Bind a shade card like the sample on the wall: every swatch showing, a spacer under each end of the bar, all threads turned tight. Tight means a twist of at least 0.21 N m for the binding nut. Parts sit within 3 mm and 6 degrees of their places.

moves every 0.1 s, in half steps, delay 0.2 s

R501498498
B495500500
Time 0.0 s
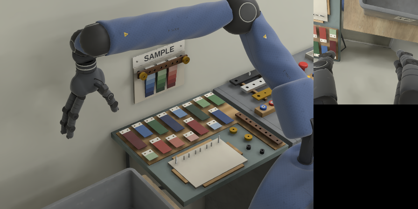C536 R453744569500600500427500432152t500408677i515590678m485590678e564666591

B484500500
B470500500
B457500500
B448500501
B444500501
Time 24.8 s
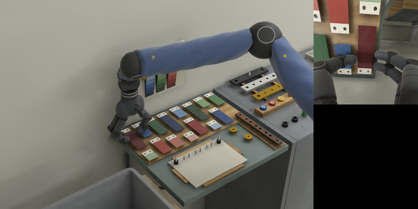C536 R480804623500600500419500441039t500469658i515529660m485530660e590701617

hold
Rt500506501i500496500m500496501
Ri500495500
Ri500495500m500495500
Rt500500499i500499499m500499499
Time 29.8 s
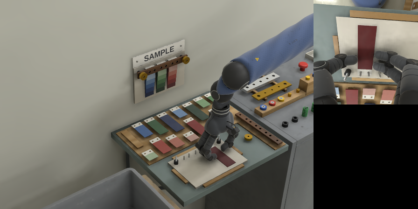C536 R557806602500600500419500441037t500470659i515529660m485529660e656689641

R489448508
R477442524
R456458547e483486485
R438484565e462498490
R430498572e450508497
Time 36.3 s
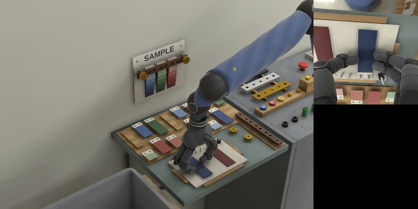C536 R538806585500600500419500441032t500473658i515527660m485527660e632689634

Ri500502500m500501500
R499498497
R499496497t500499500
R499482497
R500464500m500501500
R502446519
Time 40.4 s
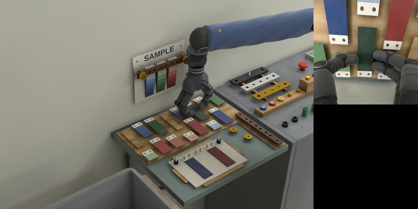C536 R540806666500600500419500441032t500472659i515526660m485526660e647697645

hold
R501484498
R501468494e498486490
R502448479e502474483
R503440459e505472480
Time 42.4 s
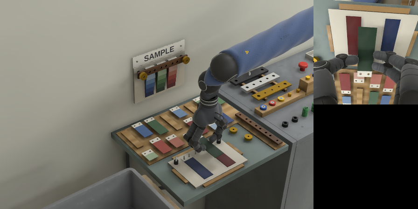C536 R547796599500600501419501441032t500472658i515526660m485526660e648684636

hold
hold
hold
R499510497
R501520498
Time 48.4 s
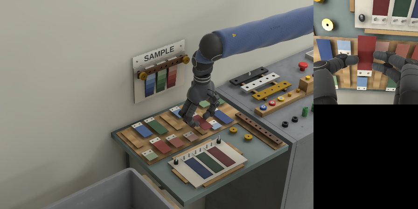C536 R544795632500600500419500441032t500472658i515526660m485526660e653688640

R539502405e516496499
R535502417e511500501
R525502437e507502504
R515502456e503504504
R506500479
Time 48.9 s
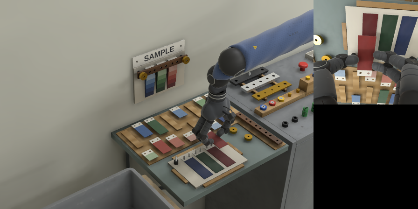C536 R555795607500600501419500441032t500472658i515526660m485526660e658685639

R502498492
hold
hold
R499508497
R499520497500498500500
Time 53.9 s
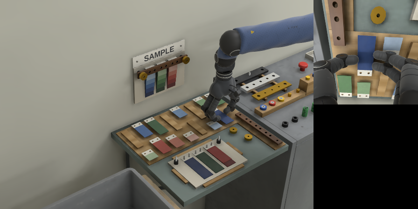C536 R565806657500600500419500441032t500472659i515526660m485526660e673698649

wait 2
R501484498e498492495
R498466495e499482488
R491446478
R484440456
R472458430
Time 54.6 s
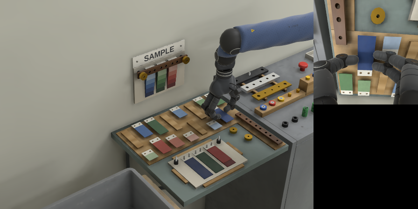C536 R565803657500600500419500441032t500472659i515526660m485526660e673695648

R464484411e462484486
R459498403e455488487
R458500401e453492490
R461500400e453494492
R461500400e449496490
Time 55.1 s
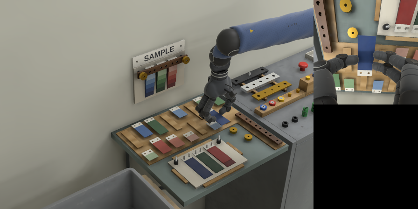C536 R558794638500600500419500441032t500472659i515526660m485526660e666689642

R460502402e445496488
R458500401e445496486
R458500401e443496485
R460500402e442498482
R462500407e443498480
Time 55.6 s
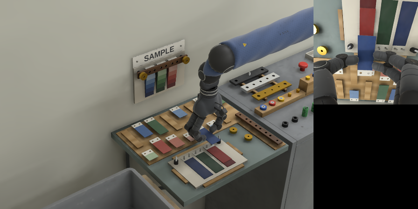C536 R547795611500600501419501441032t500472659i515526660m485526660e651686638

R468500417
R475500438
R485500459
R493498479
hold
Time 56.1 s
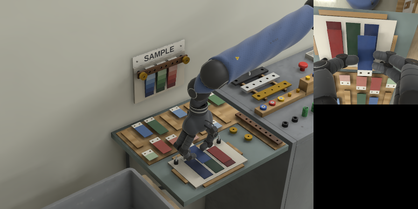C536 R537796589500600501419501441032t500472659i515526660m485526660e636684631

hold
hold
R499510497
R498520499
R500526500
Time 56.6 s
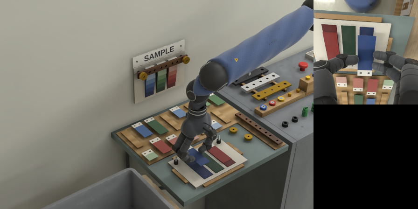C536 R536796586500600500419500441032t500472659i515526660m485526660e634684631

R501524498
R499520497e493508505
R499514497
R499512497
R501512498i500499500
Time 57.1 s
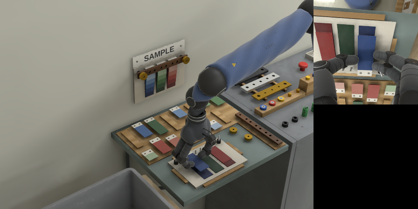C536 R536803586500600500419500441032t500472659i515526660m485526660e632687633

R501508498t500501500m500499500
R499504497t500499500i500501500m500501500
Rt500497500i500502500m500502500
Ri500503500m500503500
hold
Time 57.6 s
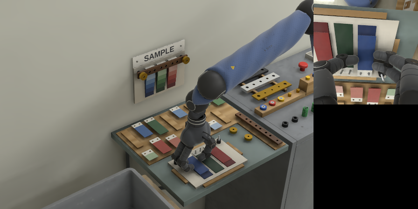C536 R536805586500600500419500441032t500472659i515526660m485527660e631689634

hold
R502482496
R500466500
R492450512
R479444530e509478482
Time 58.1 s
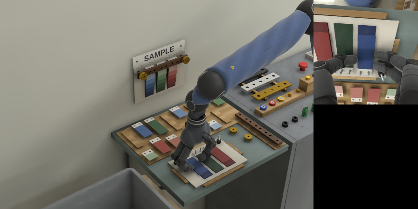C536 R536804586500600500419500441037t500469659i515529660m485529660e632688634

R462460553e498488486
R452486574e482504496
R446500585e473512500
R445502587e469514500
R447502583e466514496
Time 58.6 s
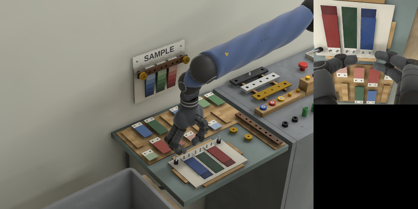C536 R529794598500600499419500441037t500469659i515529660m485530660e632685631

R447500583e462514495
R446502585e458516495
R445506582e453520495
R451514576e453526496
R458520566e456528498
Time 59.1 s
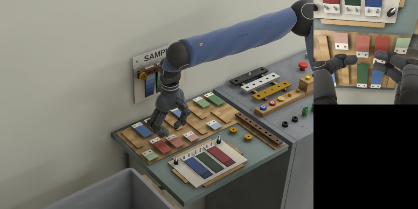C536 R514795622501600499419500441037t500469659i515529660m485530660e623688629

R470518547e467524499
R479512528
R490504511
R497500501
hold
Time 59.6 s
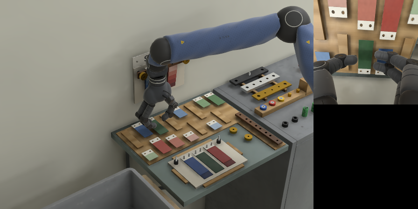C536 R504800638501600499419500441037t500469659i515529660m485530660e613693628

hold
R501512498
R501526498
R501526498
R502518496
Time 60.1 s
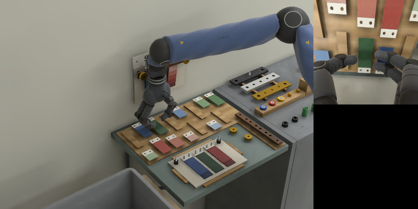C536 R503802639500600500419500441037t500469659i515529660m485530660e613695630

R500506496
R499500497
hold
Rt500506500i500495500m500496500
Rm500495500
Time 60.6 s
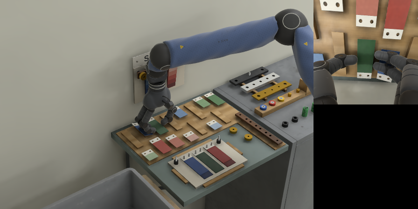C536 R503806639500600500419500441037t500469659i515529660m485529660e613697631

Ri500495500m500495500
Rt500501499i500499499m500499499
Rt500502498i500498498m500498498
Rm500499499
Rt500503498i500498499
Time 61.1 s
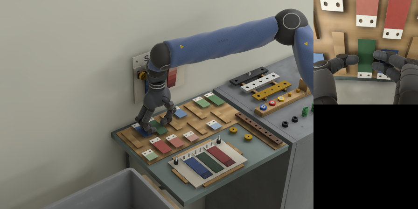C536 R503806639500600500419500441032t500472659i515526661m485527660e613697631

Rt500503499m500498500
hold
hold
R501484498
R503468495
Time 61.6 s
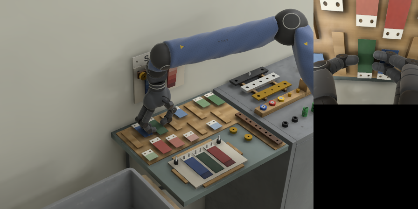C536 R503806639500600500419500441032t500472658i515527660m485527660e613697631

R513448482
R528440467e525464486
R547456445e542466496
R563482428e552480513
R572498424e556492521
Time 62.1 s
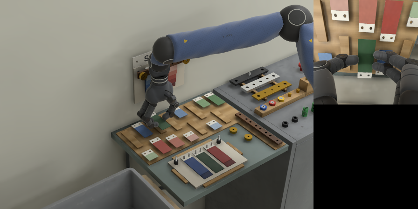C536 R506797636500600500419500441032t500473658i515527660m485527660e617691628

R572502422e553494520
R571502421e549496518
R569502420e546496516
R571502421e544498515
R571502421e540500513
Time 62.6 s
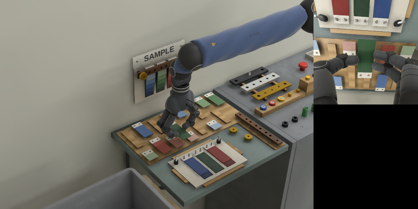C536 R525795616499600501419500441032t500473658i515527660m485527660e634686632

R568502427e537500512
R560500434e530500508
R543500450e521502506
R528502467
R513500482
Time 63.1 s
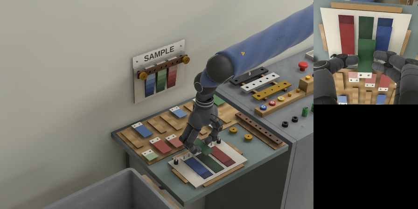C536 R544796597499600501419500441032t500473658i515527660m485527660e645684635

hold
hold
hold
R501508498
R501520498
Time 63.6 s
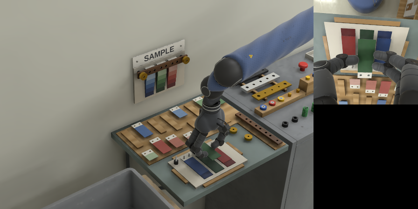C536 R548796592500600500419500441032t500473658i515527660m485527660e647684635

R501526498
R499524497
R500518496
R500512496
R501510498
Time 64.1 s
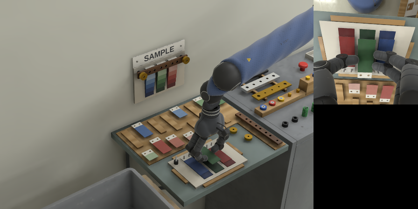C536 R548801593500600500419500441032t500473658i515527660m485527660e645687637

R501510498t500502499i500498500
R499506497t500501500i500499500m500499500
Rt500499500i500501500m500501500
R499498497t500497500i500503500m500502500
Rm500503500
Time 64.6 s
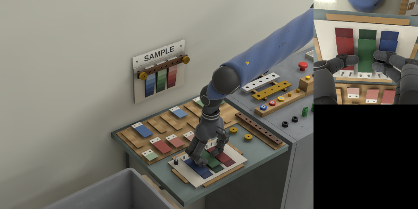C536 R548805593500600500419500441032t500473658i515527660m485527660e644689639

Ri500502500m500502500
Rt500499500
R501494498
R501482498e505490494
R496466498e508482488
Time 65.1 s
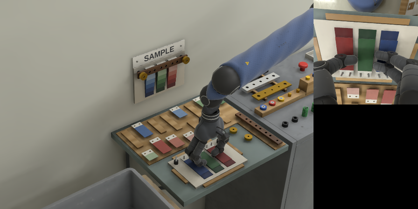C536 R548805593500600500419500441037t500470658i515529660m485529660e644689639

R478452504e497480483
R453450517e480482477
R426468528
R409492535
R402504540e422512481
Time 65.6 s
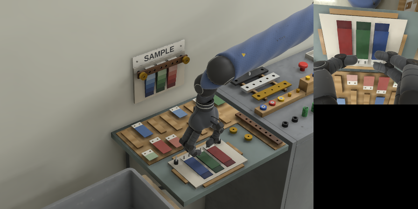C536 R541795596500600500419500441037t500469658i515529660m485529660e643684634

R402506538e422512477
R411514534e427518481
R422520530e433522487
R441520524e449520490
R462516514e467518495
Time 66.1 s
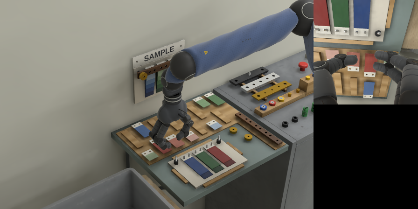C536 R515797606501600499419500441037t500469658i515529660m485529660e623687628

R482506504e484512501
hold
hold
hold
hold
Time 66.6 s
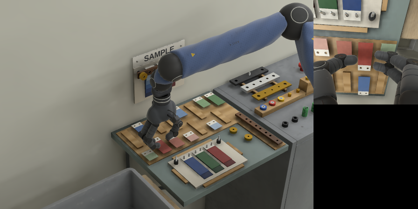C536 R508800609500600500419500441037t500469658i515529660m485529660e615689626

hold
R501512498
R501524498
R501526498
R501518498
hold
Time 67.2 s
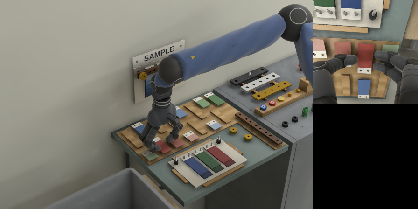C536 R508804609500600500419500441037t500469658i515529660m485529660e615691628

R500500496
Rt500505500i500496500m500496500
R499500497i500495500m500495500
Ri500495500m500495500
Rt500499500i500499500m500499500
